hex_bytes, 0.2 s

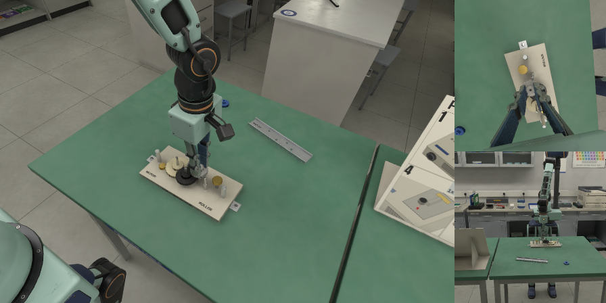R -42 479 377, 0 100 1, -52 1 -86, 19. Base. Camera 564, 4 75 66, 100 -5 0

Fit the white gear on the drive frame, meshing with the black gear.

80080188B800800800FFC800800800
